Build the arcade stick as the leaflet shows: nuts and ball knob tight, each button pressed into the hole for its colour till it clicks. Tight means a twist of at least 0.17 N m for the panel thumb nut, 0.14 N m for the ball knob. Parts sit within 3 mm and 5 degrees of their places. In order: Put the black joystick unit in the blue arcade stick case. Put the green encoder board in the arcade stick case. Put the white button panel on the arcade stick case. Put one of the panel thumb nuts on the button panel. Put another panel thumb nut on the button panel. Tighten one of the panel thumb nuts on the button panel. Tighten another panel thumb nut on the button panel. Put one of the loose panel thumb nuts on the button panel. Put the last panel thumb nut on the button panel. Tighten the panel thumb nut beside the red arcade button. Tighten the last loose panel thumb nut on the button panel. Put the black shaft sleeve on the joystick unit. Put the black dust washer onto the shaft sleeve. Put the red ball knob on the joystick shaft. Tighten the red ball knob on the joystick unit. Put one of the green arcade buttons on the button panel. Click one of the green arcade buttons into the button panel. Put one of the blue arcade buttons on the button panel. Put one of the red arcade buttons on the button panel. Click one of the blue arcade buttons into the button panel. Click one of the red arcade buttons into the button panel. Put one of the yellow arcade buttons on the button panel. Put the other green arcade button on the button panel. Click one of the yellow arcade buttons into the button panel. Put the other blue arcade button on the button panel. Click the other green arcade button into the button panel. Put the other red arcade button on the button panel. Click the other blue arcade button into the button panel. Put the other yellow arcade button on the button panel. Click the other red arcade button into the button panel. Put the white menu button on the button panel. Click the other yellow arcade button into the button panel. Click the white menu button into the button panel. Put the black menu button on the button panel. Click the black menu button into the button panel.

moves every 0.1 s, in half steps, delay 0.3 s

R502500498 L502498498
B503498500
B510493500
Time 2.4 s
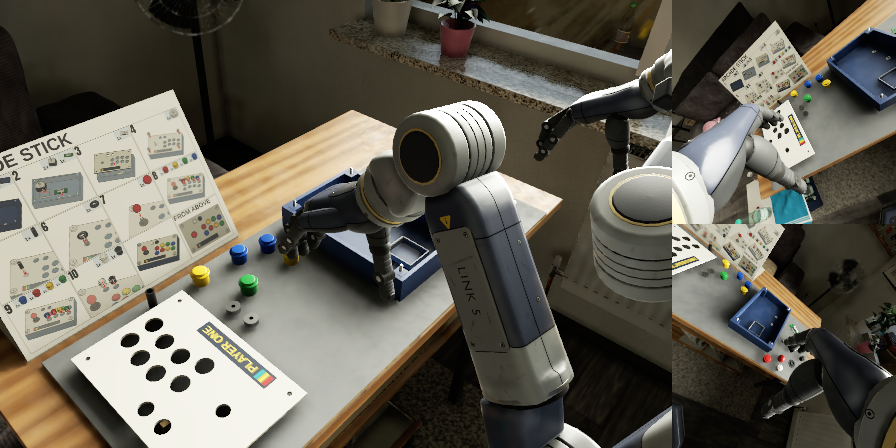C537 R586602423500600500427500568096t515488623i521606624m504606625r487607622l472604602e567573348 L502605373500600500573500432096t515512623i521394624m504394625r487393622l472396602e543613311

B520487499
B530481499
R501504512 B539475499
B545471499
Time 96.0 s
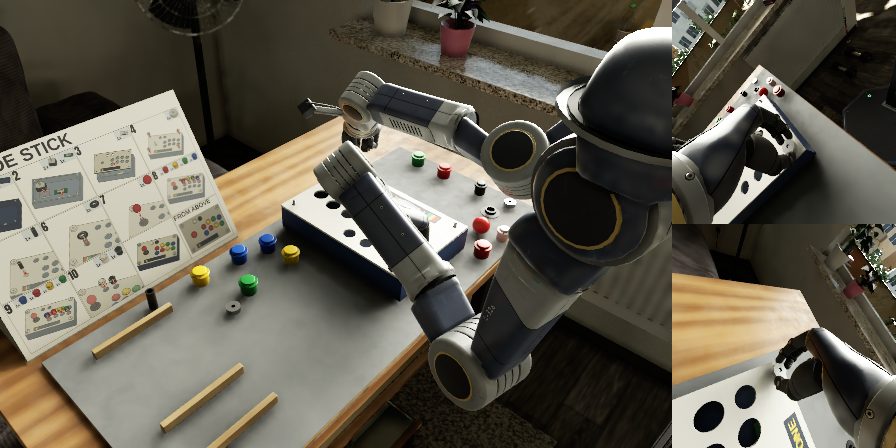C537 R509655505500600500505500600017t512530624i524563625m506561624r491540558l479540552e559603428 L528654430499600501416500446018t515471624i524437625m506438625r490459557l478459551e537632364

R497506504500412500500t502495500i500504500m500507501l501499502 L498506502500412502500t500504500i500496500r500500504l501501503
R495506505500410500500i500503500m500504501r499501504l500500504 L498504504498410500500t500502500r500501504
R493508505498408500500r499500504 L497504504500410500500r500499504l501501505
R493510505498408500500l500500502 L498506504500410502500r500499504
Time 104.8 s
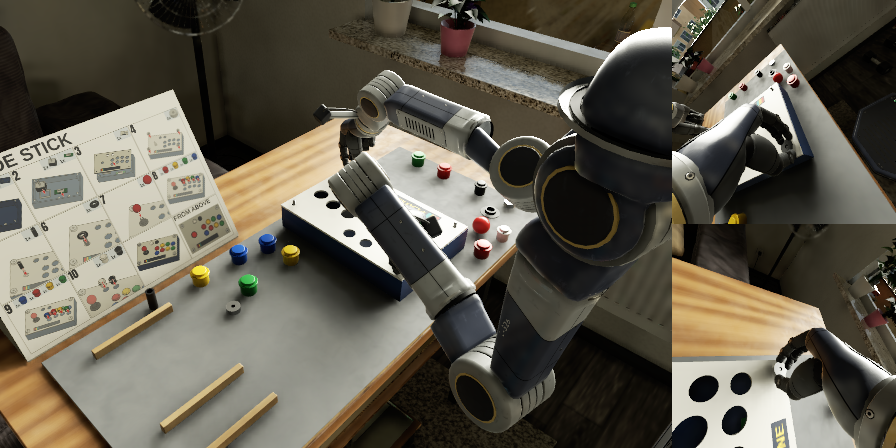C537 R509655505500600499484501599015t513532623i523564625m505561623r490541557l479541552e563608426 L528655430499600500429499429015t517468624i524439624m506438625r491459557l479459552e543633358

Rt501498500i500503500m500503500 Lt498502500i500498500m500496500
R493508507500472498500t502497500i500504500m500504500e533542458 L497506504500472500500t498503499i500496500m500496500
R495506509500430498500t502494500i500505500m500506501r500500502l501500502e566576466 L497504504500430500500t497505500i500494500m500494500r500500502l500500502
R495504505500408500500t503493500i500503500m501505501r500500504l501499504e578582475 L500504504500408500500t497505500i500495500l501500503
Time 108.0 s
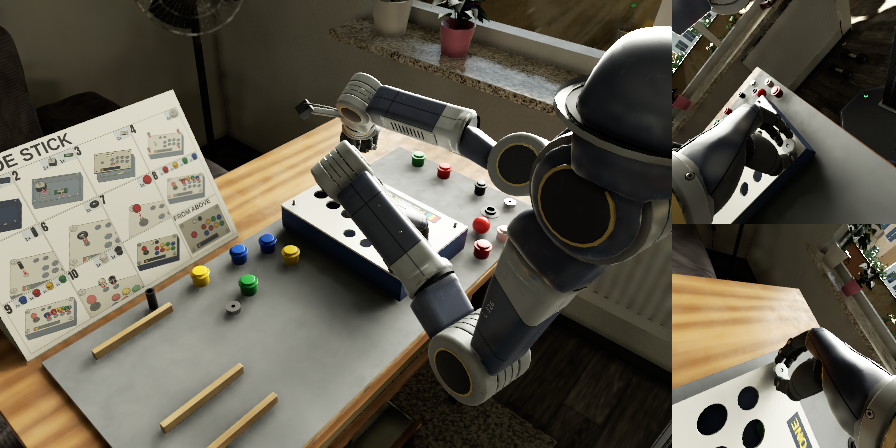C537 R508655505500600500508500600018t512530624i525561625m506564625r490542556l478542551e565609434 L527655430500600500414500448017t518471624i525437626m504440625r490458556l478459551e538632365

R497502504500406500500t503500500i499502500m500501500r500499508l500498505 L497502504500404500500t498500500i499500500m502497501r500501508
R497506506500406500500t502505500i499496500m500496500r500500508l501499507 L497504506500404500500t498494500i499506500m501503501r500500508l501502506
R493508509500406500500t501507500i500491500 L495504507500406502500m501509500
R493506509500430502500t501503500i500496500m500495500e528522501 L495504505502432502500t500495500i500506500m500505500
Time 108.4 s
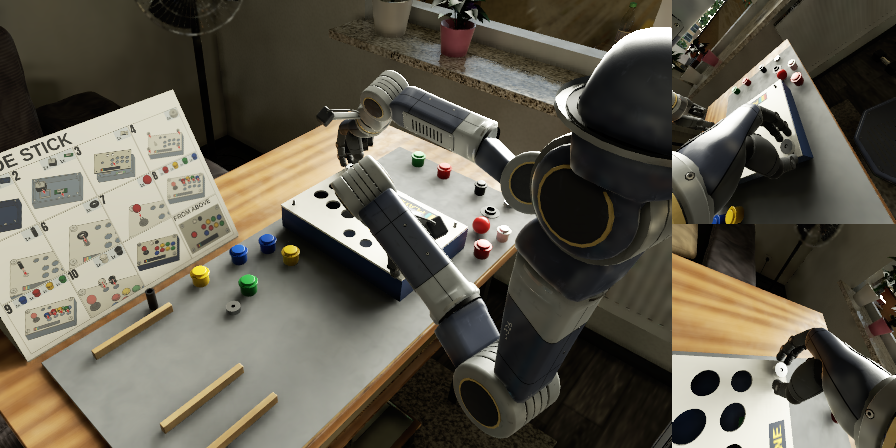C537 R509655505500600499461501592031t513524624i524569625m506570625r490540559l479540554e571615432 L528655430500600499449499414031t516476624i524430626m505431625r490460559l478460555e544634357

R493508505t500503501i500501500m500495500 L497504504502470500500t500496500i500504500m500505500
Rt500498501 L498506502500494500500t501493498i499504499m500502499r500500499
R495508505t501505499i499495499m500498499r500500499l500500499 L498506502500502502500t502481494i498508497m500507497r500500497l500499498
Rt502516495i499489498m500494497r500500497l500500497 L498506502500504502500t504472489i498513495m499511494l501500497
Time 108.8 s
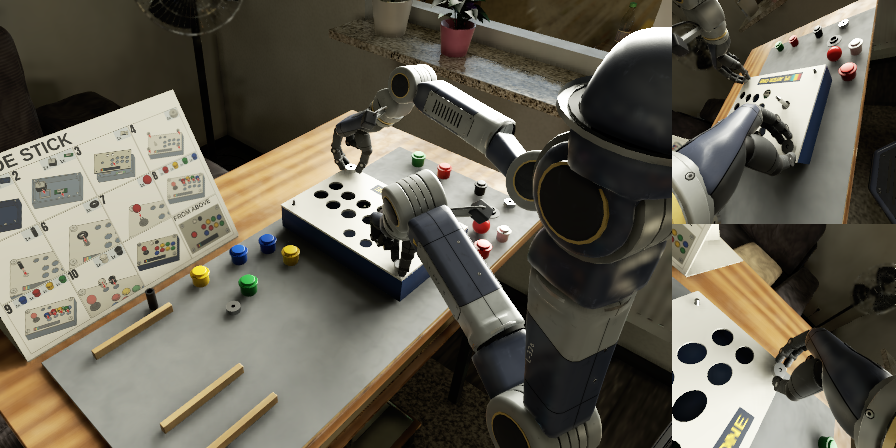C537 R509655506500600500417500556021t515529624i524564625m506564625r490540566l479539560e575618438 L528655430500600500504500400020t515472625i524437626m506437626r490460566l479461559e551634344

R497508504498504498500t503524491i498486496m499490495 L498506504500504500500t503475490i498512495r500500497l501499497
R495508505498526498500t502519493i498490497m499491496r500500497l501500497 L497506504498526500500t503474490i498513495m499512495r500500497l501499498
R495508505500560500500t502519494i498489497m499489496r500500497 L497504504498560500500r500500497l500500498
R495508507500582500500t503520493i498488496r500500497l501500498 L497504504500582500500t503474490i497513496r500500497l500500498
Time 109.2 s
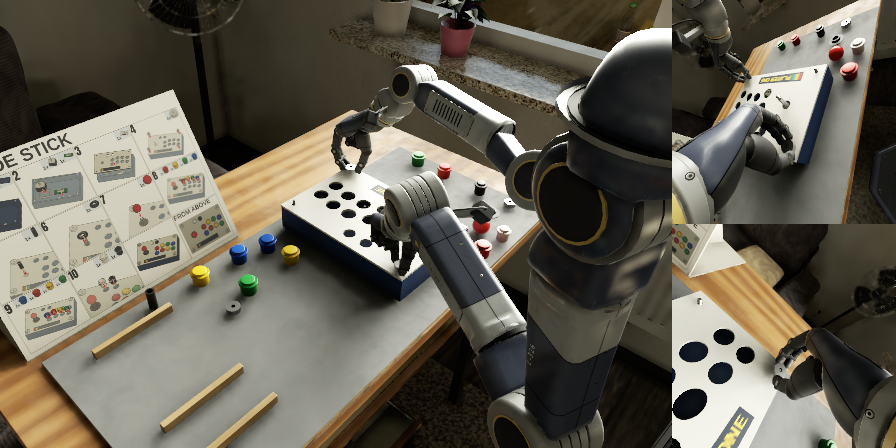C537 R509655506500600500417500556017t515531624i524562625m506563625r490540565l479539558e575618438 L528655430500600500503500400015t515469624i524439625m506438625r490460563l479461557e551634343

R495508507500588498500t506523492i498487496m500488495r500500497l500500498 L498504504500588500500
R495508507500590498500t508526490i497487495m500487494r500500497l500500498 L500504504500588500500t496476491m501508496r500500497l500499498
R495508507500590500500t510526490l500500498 L500506504500588500500t492479492l500499498
R495510507500566500500t512524492i497489496r500501497l500501498 L498504504500566500500t489481493i499514495m501507497r499499498l500499498
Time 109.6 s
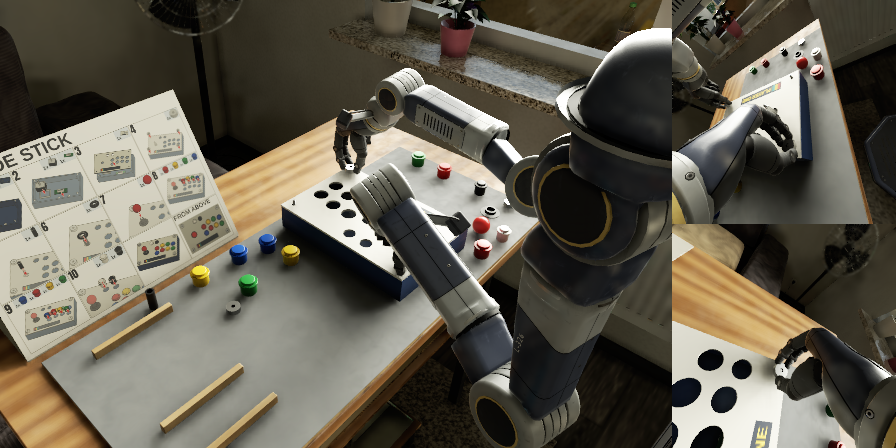C537 R508655505499600500443500582015t511532623i524560625m505562625r490540561l479540555e573617433 L527655430500600500466500406014t520468624i524438625m505440625r491460560l479460555e548634351

R493510505500530498500t513522492m500489495 L497504504498530500500t486483494i499513496
R492508503500508498500t515521493i498490496m500490496l500501499 Lt483485494i499511496m501505497r500499499l500499499
Rt515519494m500492497r499501499l500501499 Lt483486495i499510497m501505498r500499499
Rt514517495i497490496 Lt487488496i499509497m501504498
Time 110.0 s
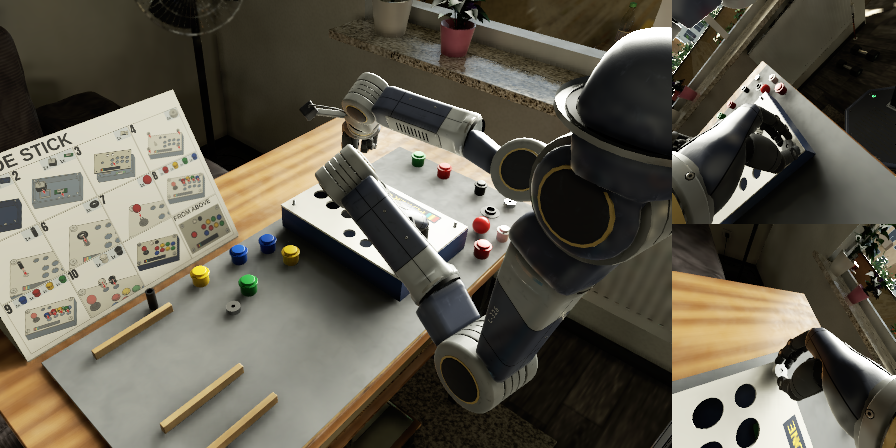C537 R509655506500600500502500600013t508532623i524560625m506561624r491541558l479540552e566610433 L528655430499600500418500443012t526466623i523438625m505441624r490459557l479459552e539632363

R489508505500502500500t506508499i498495499m500497499 Lt493494498i499504499m501502499e526506479
Rt499500500i500499500m500501500r501499500l500499501 L498504504500504498500t501500500i499500500m500501500r500501501
R488508503500502500500t499499500i500501500m500502500 Lt500501500i500498500m500499500
R490508503498502500500t500498500i500502500m500503500 L497504504498504500500t500502500i500496500m500497500
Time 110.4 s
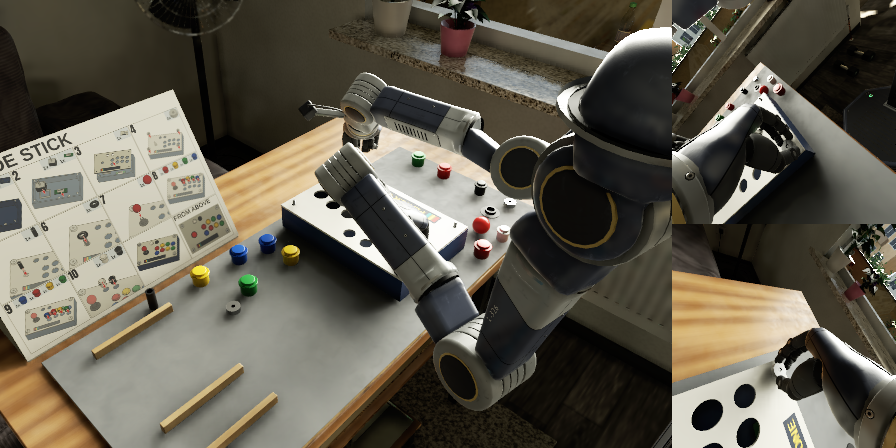C537 R509655506500600500503500600014t510532623i525561625m507560624r490542557l478541551e565610434 L528655430499600500418499443012t526467624i524439625m505440624r490458556l478458551e539632364

R491504505500480500500t501496500i500503500m500504500 L496504502498478500500t499503500i500495500m500496500
R493504505500442500500t503493500i500508500m500507500r500499502l501500502 L496504502500440500500t495508500i500493500m500492500r500500502l500501501
R496504502500416500500t506493501i499507500r499501505l500500503 L498504502500416500500t491508500m501493500l501503503
R498504504500408500500t506499501i499502500m500501501r499499506l500499507 L498504504500408500500t490502501i500499500m502498501r500501506l500502505
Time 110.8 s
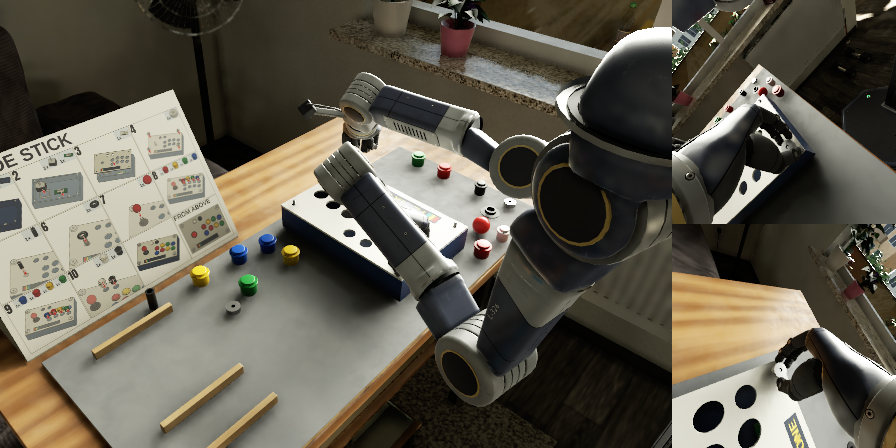C537 R509655506500600500502500600019t508530623i525563625m507564624r491541557l478540552e565610434 L528655430500600499417499444017t527469624i524436625m505438625r490459557l478458551e540632366

R497506506500408500500t504505501i499494500m500496501r499500507l500499506 L497504504500408502500t493496501i500505500m502504501r500500507l501501507
R493506509500408500500i500495500m500494501e537526504 L497504504500410502500t496495500m501504500
R493506509500432502500t501506500i500494500m500495500 L497504504502434500500t499494500i500505500m500506500
Rt501505500i500499500m500495500 L497504504502472500500t500497500i500503500m500503500l500500501
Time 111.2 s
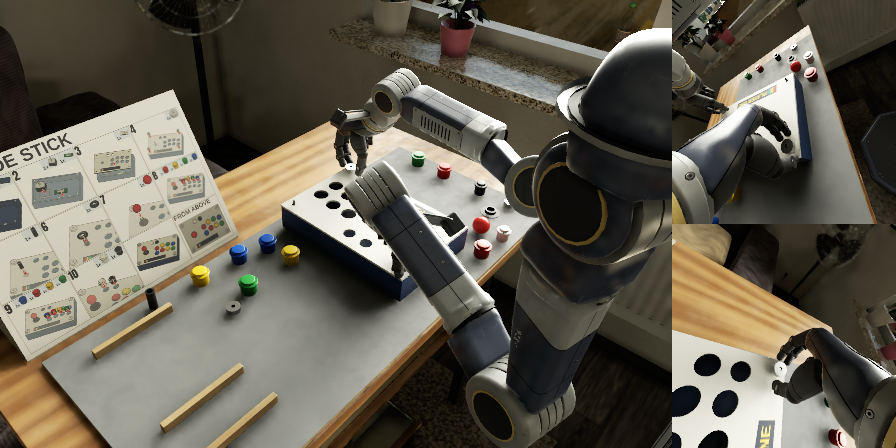C537 R509655505501600500444501583030t514524624i524569625m507568625r490540562l478539557e572617433 L528655430500600499467499406029t517475624i524431625m506432625r490460562l478461555e547634353

R495510505498496500500t501508498i499496499m500497499l501500499 Lt501490497i499504498m500504498l500500499
Rt502519494i498491497m499492496r500500497l501500497 L498508502t502479493i498509497m499508496r500500497l500500497
R495508505498504500500t503528489i498486495m499488494 L498508504500504500500t503471488i498513495m499512494
Rt503525490r500500497l501500497 L498506504500506500500r500500497l501500497
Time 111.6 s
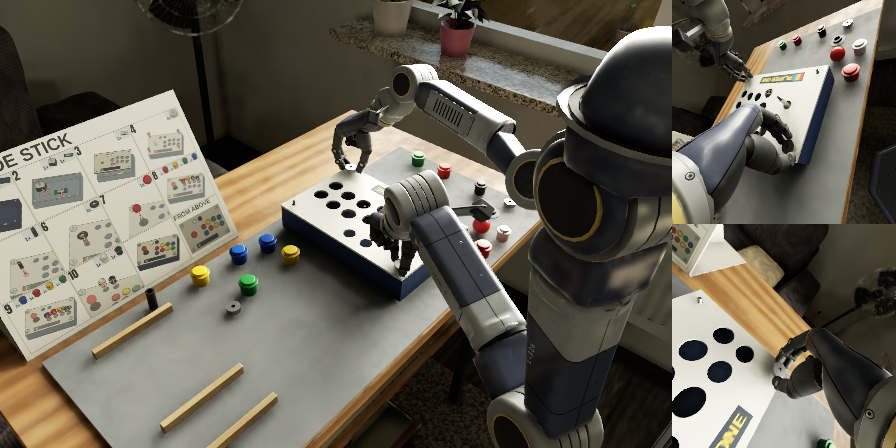C537 R509655506500600501416499555019t515529625i524564626m507563626r490540566l478539560e575617437 L528655430500600500505500400020t515471625i524437626m506437626r490459566l479461559e551634343

R495508505500526500500t505525490i498486495m500488494r500500497l501500497 L497506504498526500500t504471488i498514496m500512495r500500497l501499498
R493508505500562500500m500488495 L497506504498560500500l501499498
R493508505498582500500t506524491r500500497l500500498 L498506504500582500500t502471488i498514495r500500497l500500498
R493508505498588500500t509523491i497487496r500501497l500500498 L500506504500588500500t499473489i498514495l500500498
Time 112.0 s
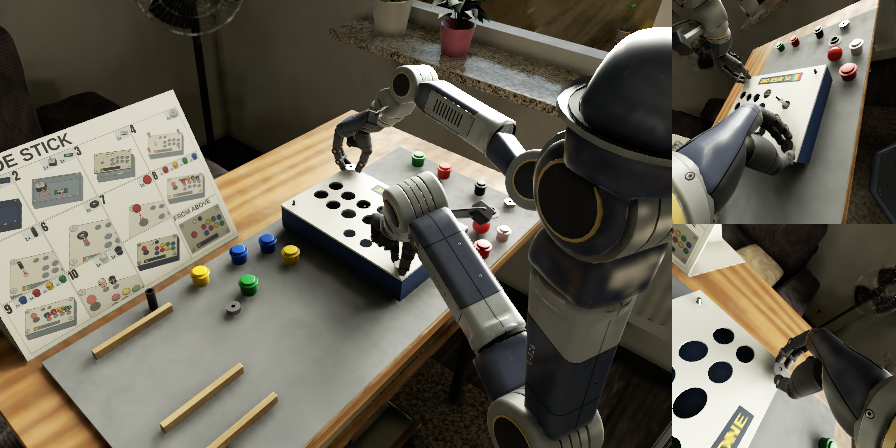C537 R509655506500600500417500556015t513532624i524563625m506562625r490540563l479539557e575617437 L528655430500600500503500400015t515469624i524438625m506438624r490460563l479461556e551634343

R493508507500590498500t511523492i497489496l500500498 L502506504498590500500t495476490i498514495m500509496r500499497l500500498
R495508509500590498500t511520494i498492498m499490496r500500498 L504506503498592500500t494480492i498513495m500506497r500500498
R497508506502568498500t506510497i499497499m499495498r500500499 L506504501498570498500t494491497i499507498m501502499r500500499
R499508506502534498500t501500500i500502500m500499500r500500501l500500501 L506502499498536498500t496502501i500501500m501497501r500501502l500500501
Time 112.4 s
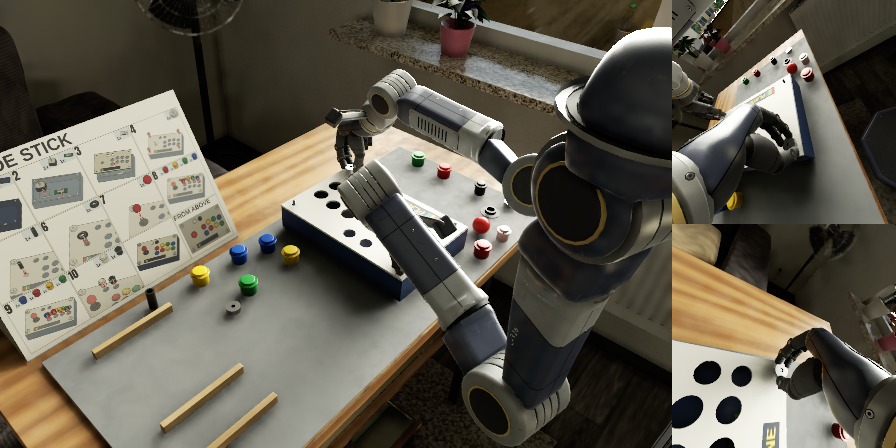C537 R508655505499600499465500594014t509532623i524560624m507563625r490540559l479539554e571616432 L527655430499600500445500416013t525466623i524436626m505441624r491460559l479460553e546634354

Rt501499500i500503500m500501500 Lt494504501i501500500m501495501
R494506503498504500500t501498500i500503500m500503500r500500501 Lt493505501i500499500m500493501r500500501
R495504505498480500500t500497500i500504500m500505500 L500504502500480498500t496504500i500497500m500495500
R493506507500440500500t502494500i500507500m500507500r500500502l500500502 L497506504500442498500t495506500i499495500m500492500r500500502l500500502
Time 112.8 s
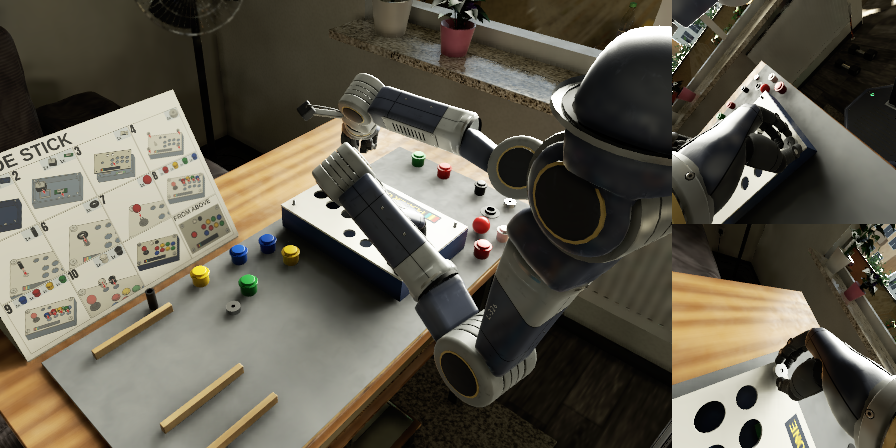C537 R509655506500600500504500600017t508530624i524561625m506563625r490540559l478539553e565610433 L527655431499600500417499444014t529467623i524434626m505443624r491460559l479460553e540632365

R495506507500416500500t504495500m500505500l500500503 L497504504500416500500t492507501m501492501r500500503
R495504505500410500500t505499501i499501501m500499500r500500506l501499504 L498504502500410500500t492502501i500501500m501497501r500500504l500501506
R495504505500408500500t504505501i499494501m500495500l501500504e547538488 L496504502500410500500t494496501i500506500m501503501r499500505
R493504505500408502500r500500504 L497504504500410500500t498494500
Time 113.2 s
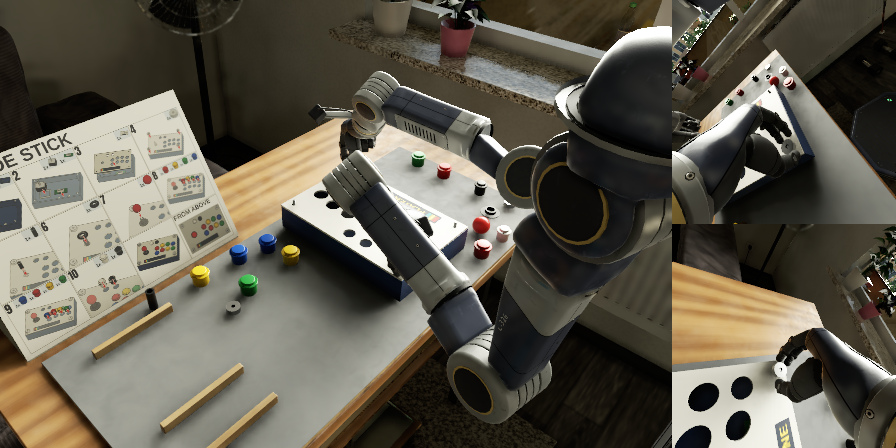C537 R509655506500600499475501597028t510526624i524568625m506569625r490540560l478539555e568613432 L528655430500600500437500423027t522474624i524431626m505433624r491460561l479460555e543633361

R493506507500432502500t501506500i500494500m500495500 L497504506500434502500t499494500i500507500m500505500
Rt501505500i500498499m500495500 L497506504500472502500t500495500m500506500
Rt501502499i500496499m500499500 Lt500493498i499504499m500503499
R495508505498502500500t502513496i499491498m500496498r500500498l500500499 L496508502500502500500t502481494i498508497m500506497r500499498l501500498
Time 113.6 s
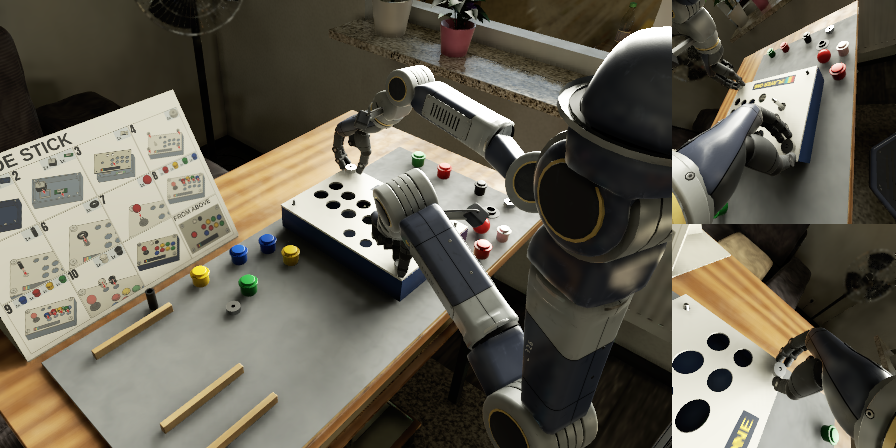C537 R509655505500600500425500566022t514528625i524565626m506566625r490540565l479539559e574617435 L528655430500600499492499400023t515472625i524435626m506434626r490460566l478461560e550634346

Rt503523492i498487496m499492496r500500497l500500497 Lt503474490i498512495m500509495r500500497
R495508505498504500500t502518494i498489497m500493497 L496506502500504500500t503478492i498510496m500508496l501500497
R495508505500526500500i498488496r500500497l501500497 L497506504498526500500t503477492i498512496m500509497r500500497
R493508505500560498500r500500497 L497506504498560500500t502476491i498513496m499510496r500500497l501500497
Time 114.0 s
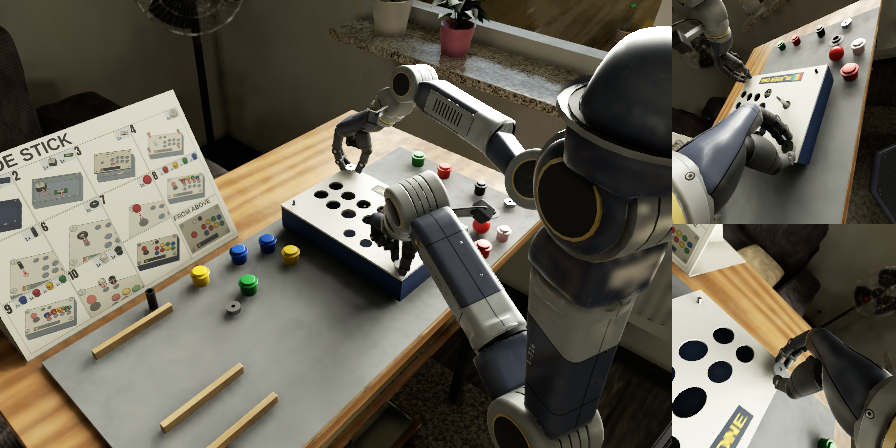C537 R509655506500600500417500556017t514531624i524563626m506562625r490540565l479539559e574617437 L528655430500600500504500400017t515470624i524438625m506438625r490460565l479461559e551633343

R493508505500582498500r500500497l501501498 L498506504500582500500r500500497
R495508507500590500500t507519494m499491497r500500497l500500498 L500506504500588500500t498477491r500500497l500500498
R495508507500590500500t511521493i498490497m499489496l500500498 L500506504498588500500t495479492m501507497r500499497l500500498
R493508507500590500500t514522493r500501497l500500498 L502506504498588500500t491481493m501504498l500499498
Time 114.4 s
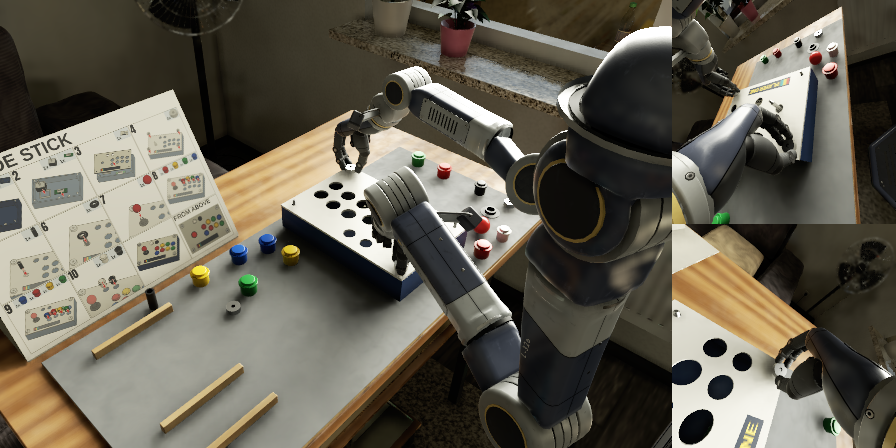C537 R509655505500600500431500572016t511532624i524562626m507563625r490540562l479539556e574617434 L527655430500600500482500402015t518469624i524438625m506439624r490460562l479461556e549634348

R493508507502568498500t515521493m499491496l500501498 L504504502498568498500t487482494i497512496m502502499r500499498l500499498
R497508506502530498500t513520493i497493497m499491496 L504504500498532498500t484484494r500499498
R497508504500508500500t514519495i497493498m499492497r499501499l500501499 Lt483485495i498512497m502500500l500499499
Rt514517495i498493498m500494498l500501499 Lt492486495m501499500r500499499l500499499
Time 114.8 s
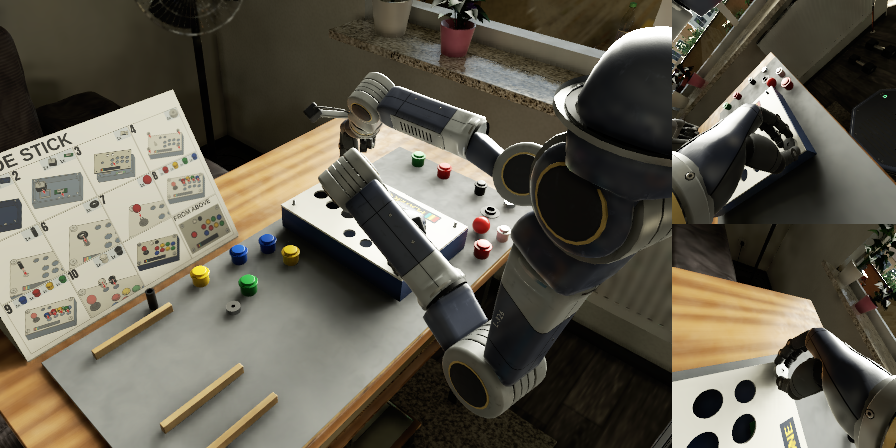C537 R508655505499600499490500599014t509532624i525559625m506562625r491540558l479540553e567611432 L527655431499600501426500433012t526467623i525436626m504443623r490460558l479461553e542633362

Lt502490497i499512496
Rt505508498i499496498m500498499 Lt505497500i500504499
R489508505500502500500t498500500i500499499m500501500r501500500l500499501 L498508498498502498500t505502501i500498500l500501501
Rt498498500i499500500m500502500 L498508500498504498500t505503501i499496501m499500500r500501500
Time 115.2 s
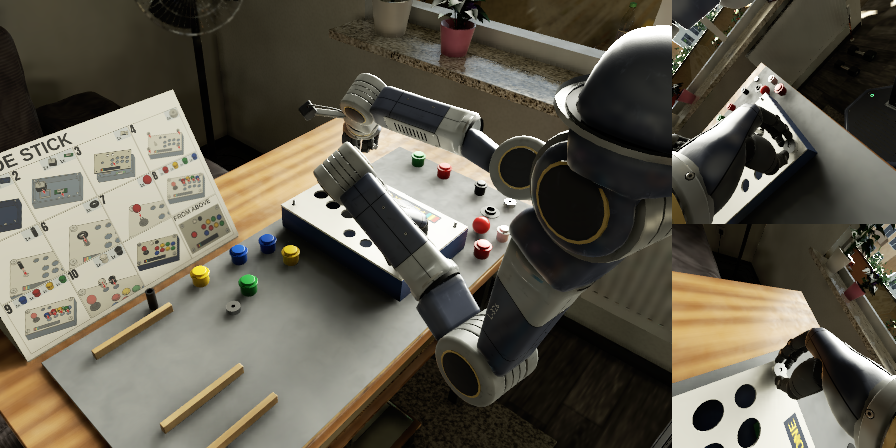C537 R509655505500600500503500600015t512531624i524562626m506561625r490541557l478541551e565610433 L528655431499600501417500444010t505464622i524437626m506441624r490458557l478459552e540632365

R491508505498504500500t499497500i500502500m500503500 Lt504503501i499495500m500498500
R493506507500480500500t500496500i500503500m500504500 L500508500498476500500t503504500i500495500m500496500
R495504505500438498500t502493500i500508499m500507500r499499502l501500502e548552450 L498506500498436500500t504507500i500494499m500490500r500501502l501500502
R496504502500414498500t504495500i500506500r499499504l500500503 L498504500498412500500t507508501m500490501r500501506l501501504
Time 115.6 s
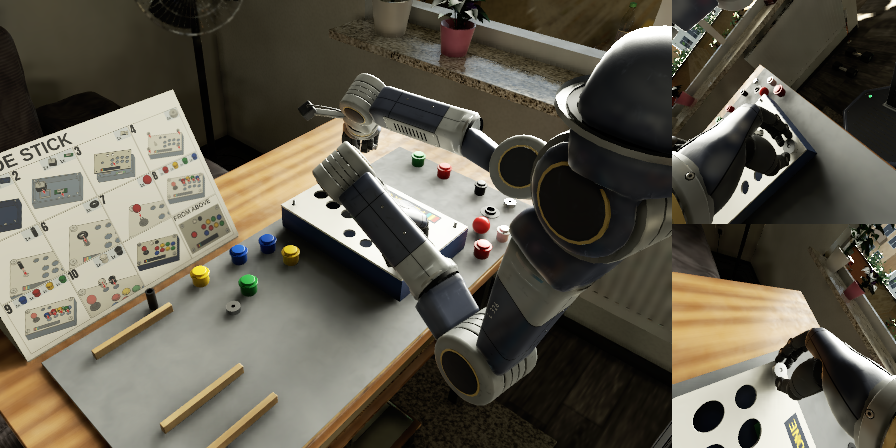C537 R509655506500600500504500600019t510529624i524563626m506563625r491541557l478541552e565609433 L528655431500600501416500446015t507468623i524435626m506441624r490459557l478460552e540632366

R497504504500408500500t505500500i499502500m501501501r499499508l501499507 L498504502500406500500t506503501i500501499m500496501l501501507
R497506506500406502500t504507500i500496500m501493500r500500507 L497504504500406500500t504495501i500506500m501503501r500500507
R493506507498406502500t502506500i500495500m500491500r500500505 L497504504500406500500t501494500i500511500m501509500
R493506507500432500500t501505500i500495500m500495500 L497504504500432502500t500495500i500505500m500505500
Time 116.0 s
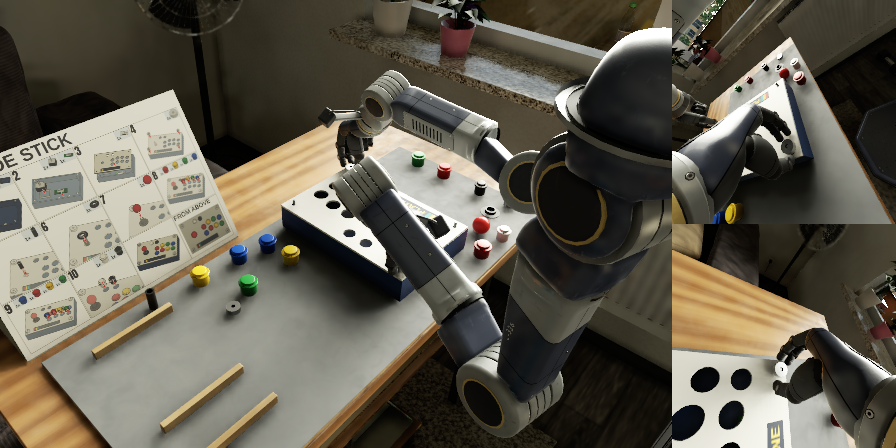C537 R509655505501600500458501591032t512523624i524570625m506570625r490540560l478540554e569614431 L528655430500600499451499413031t513476624i524429625m506431625r490460561l479461555e545634357

R493506505500470500500t500504500i500495500m500501500 L497504504502472502500t500496500i500505500m500505500
R492508503498496500500i500497500m500503500 Lt501492498i499503499m500502499l500500499
Rt501505499i499497499m500496499 L498506500500502500500t502480494i499508497m499507497r500500497l500500498
R495508505498504500500t502517494i498491497m499489496r500500497l500500498 L498506502498504500500t503471489i498513495m499512494l501500497
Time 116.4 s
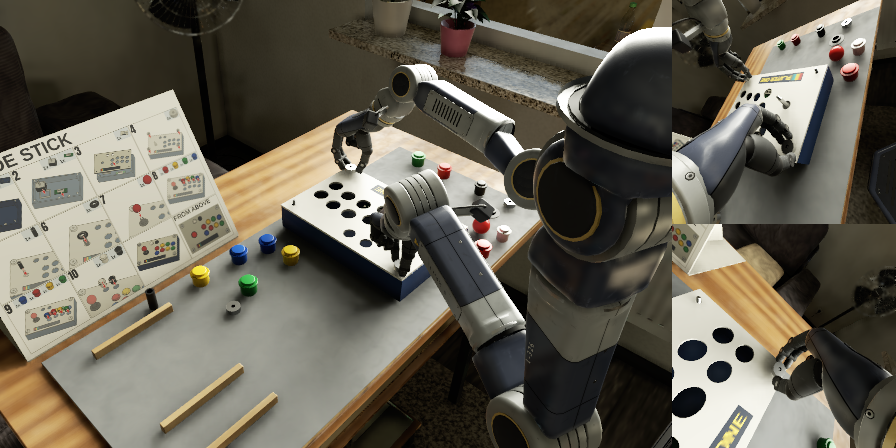C537 R509655506500600501416500554019t515529624i524565626m506563625r490540566l479539559e574617437 L528655430500600500506500400020t514472625i524437626m506437625r490460566l479461560e551634344

Rt504527489i498486495m499485494 Lt503474490r500500497
R495508507500526500500t504524491i498487496m499488495r500500497l501500497 L497506504500524500500t504473489i497515494m500513494r500500497l501499497
R495506505500562500500t504519494i498490497m500491497r500500497 L498506504500560500500i497514495m500512495
R495506505500582500500t505520493r500500497l501500498 L498506504498582500500t503474490m500511495r500500497l500500498
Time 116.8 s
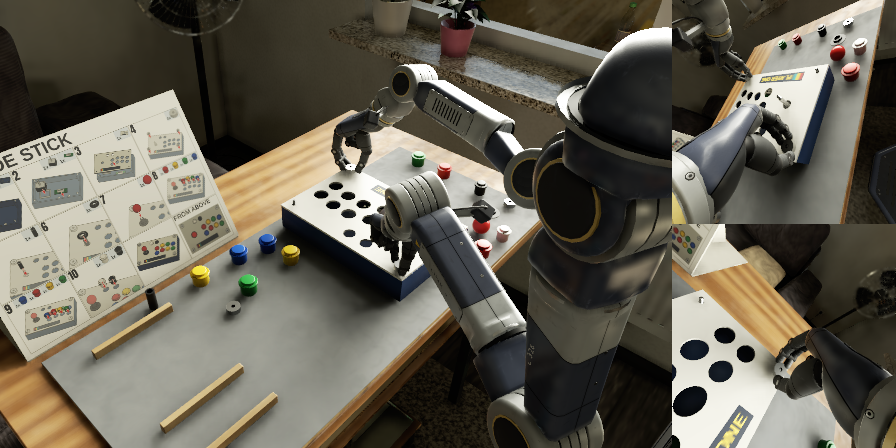C537 R509655506500600500416500555016t514531624i524563625m506562625r490540564l479539558e574617437 L528655430500600500505500400016t514469624i524438625m506439625r491460563l479461557e551634343

R495508507500588500500t508522492m500488495r500500497l500500498 L500506504498588500500t500475491m500510496r500500497l500500498
R495508507500590500500t512522492i498491497m499487494r500500497l500500498 L502506502500590500500t496477491i498515495m500508496l500500498
R493508505500590500500m499489495l500500498 L504504502500590498500t492478492m500505497r499499498l500499498
R490506503500568500500t515519494m499493497r500501497l500501498e481484474 L504504500498566498500t488481493i499512496m500503498r499499498l500499498
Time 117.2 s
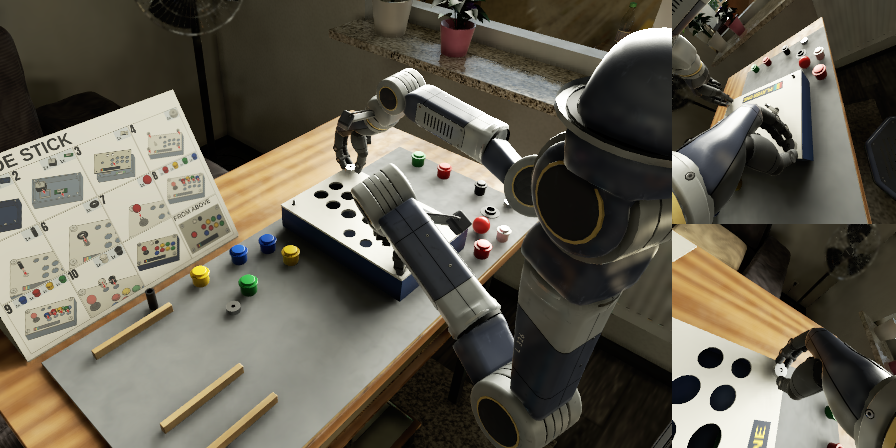C537 R509655505500600500448500586015t508532623i524561625m507562626r490540561l479539555e573617432 L527655430500600500461500408015t521469624i523437625m506441624r491460560l479460554e548634351

Rt516517494m500496498l500501498 L504504500498532498500t485482494m501500499
R486504504502508500500t516516495i499491497m500498499 Lt483484494i499511497m501499500r500499499l500499499
Rt514516495i499492497r500501499l500501499 L506504497t492485495i499513496m501499500
Rt513516495l500501499 Lt500488496i499514495r500498499
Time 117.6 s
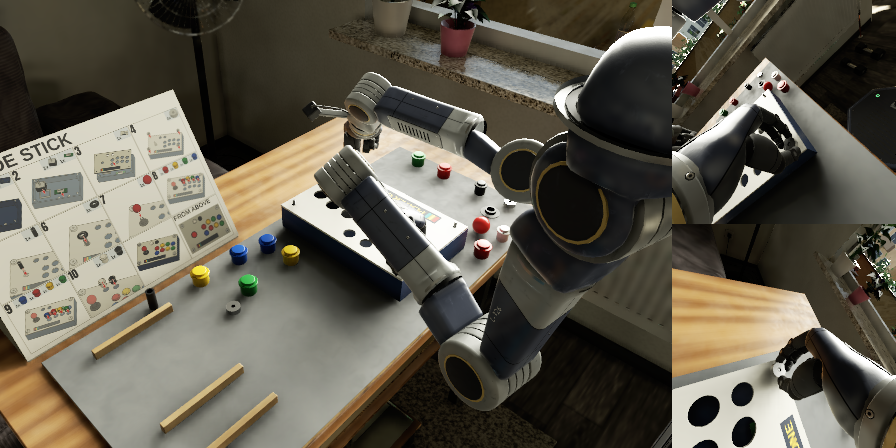C537 R510655506500600500500500600012t508533623i523562625m506557623r490540558l479540553e566610432 L527655431499600501420500440013t524468624i523436626m505445623r490460557l479459552e541632364

Rt512515495 Lt507493499i499511497
Rt506507498i499496499m500499500 Lt504497500i499504499r500499500
R487506506500502500500t499500500i500499500m500501500r500499500l500499501 L498510498498502500500t501500500i499499500r500501501
Rt499499500i500501500m500502500 Lt501501500i499497500m500499500
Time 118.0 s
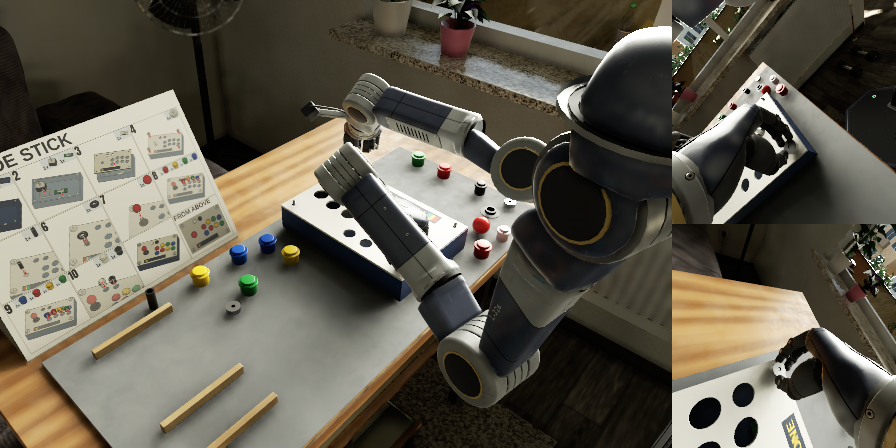C537 R510655506500600500501500600013t512532623i524563625m506558624r490541557l478541551e565610432 L528654431500600501418500442008t505463622i525439625m506443623r490458556l478458551e540632365

Rt500498500i500503500m500503500 Lt501503500i500496500m500497500r500501500
R488504503t501497500i500504500m500504500 L498508498496498498500t501504500i500496500m500496500
Rt503494500i500506500m500508500r500499502l501500502 Lt504509501i500494500m500490501r500500502l500501502
Rt504494500m501509500r500501504l500500503 L496506500498498500500t508510502m500488502r500501502l501502503
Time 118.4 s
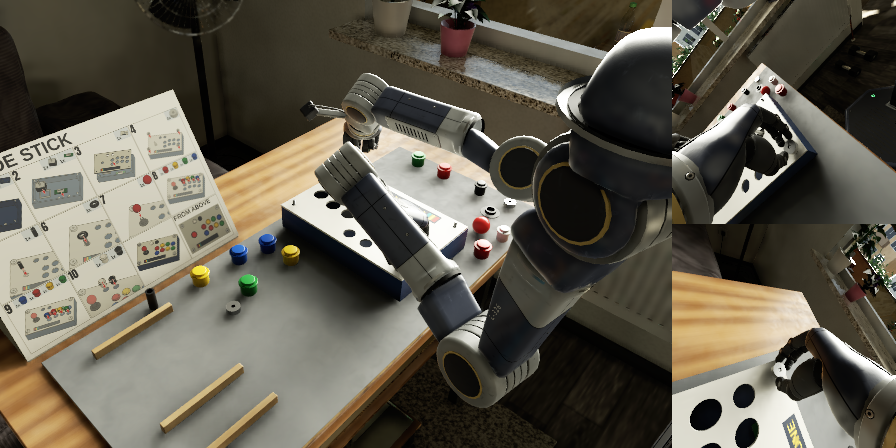C537 R509655506500600500502500600016t510530624i524563625m506560624r490541557l478541552e565609432 L528654431499600501418500443011t505465622i524437625m506442623r490459557l478458551e540632365

Rt504498501i500501500m501504501r500500504l500499503 Lt509505502i499500500m500493502r500501506l500502505
R497490506500498498500t502497501i500503500m500504501r500500503l501498503 L497490504t506505501i500498500m500495501r500501504
R501468506m500502501l501498503 L495468505500496500500m500498500
R526466499498492500500t501498500r500500502 L478464503500486500500m500499500r500500502l501500502
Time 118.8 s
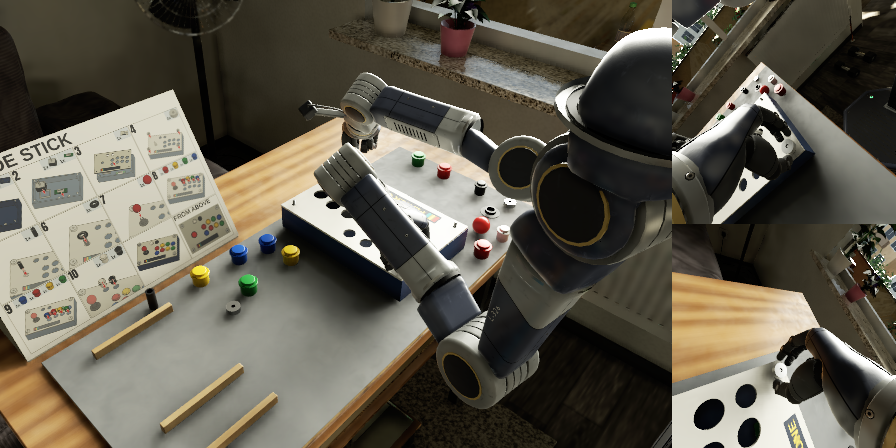C537 R509655505499600500502500600031t513524624i524569625m506569624r491541560l478540554e565609432 L528655430500600500418500442030t510475623i524430625m506430625r490460559l479460554e540632365

R564480494498482500500r500500502l500500502 L455478497500474500500r500500502
R590494491500478500500 L443492493500466500500r500500502l500500502
R597500488500476500500r499500502 L439500493500464500500r500500502l500500502
R598504490500476498500l500501501 L437504496498466500500
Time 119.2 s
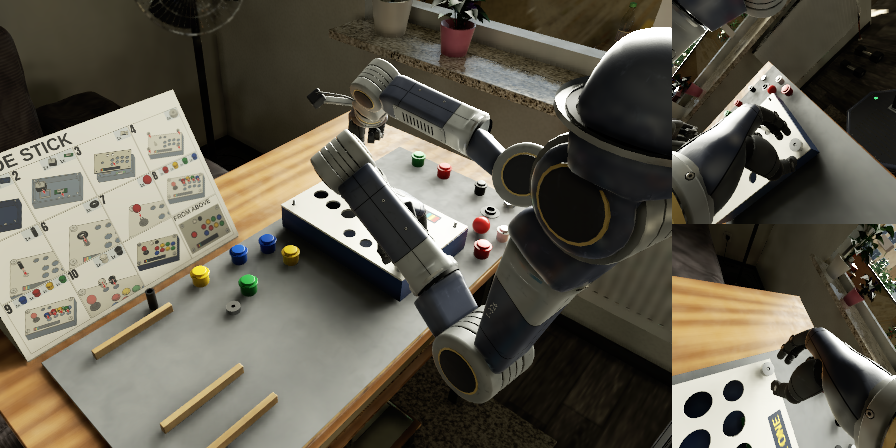C537 R514648505499600500496500600035t515522624i524572625m506572625r491540563l479538558e566611430 L525648430500600500423500437035t515478624i524429626m506428625r490460563l479461557e539632366

R594506493500476498500r500500502e607556467 L437506496498466500500
R594510493498476498500 L437506496500464500500
R596510492500476500500r500500501 L437508494500464500500
R596512492500478500500 L437508494500464500500
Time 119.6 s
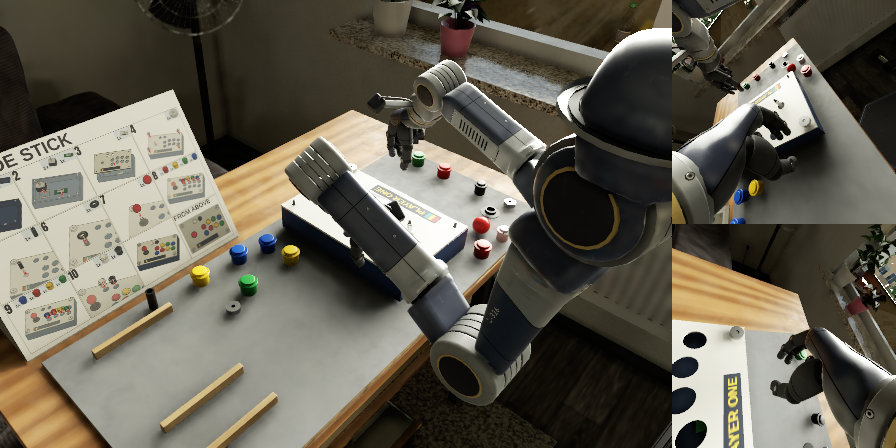C537 R536648502500600500478500597035t515522624i524572625m506572625r490540565l479539559e582623423 L512647427500600500442500418035t515478624i524429626m506428625r490460565l479461559e538632366

R596512494498478498500 L437508494500464502500
R595512499498476498500 L437510494500464502500
R595510499500476500500 L435510494500464500500
R595512499502476500500 L437510494500466500500
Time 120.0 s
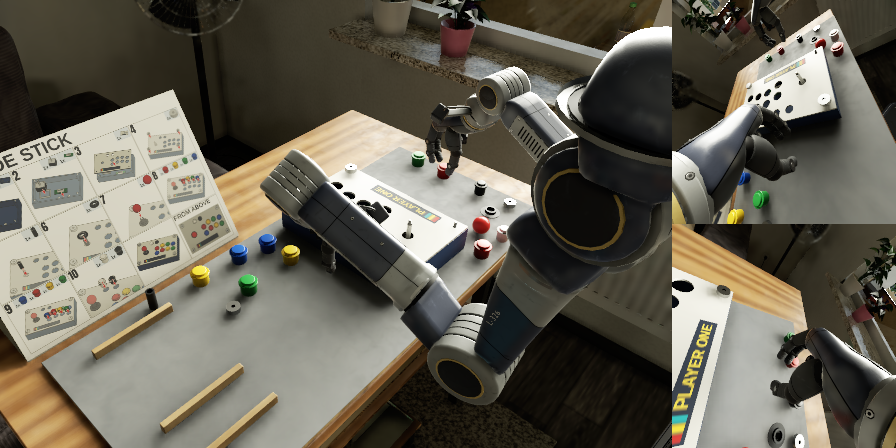C537 R558649499499600501460499592035t515522624i524572625m506572625r490540566l479539559e602632421 L499648425500600500467500406035t515478624i524429626m506428625r490460566l479461560e537631366

R594514497500476500500 L437512494500466500500
R584518496498478500500e692440491 L437512494500464502500
R568520498500482500500e663434480 L437512494500464502500
R544522501500488498500e617442470 L435514494500464500500
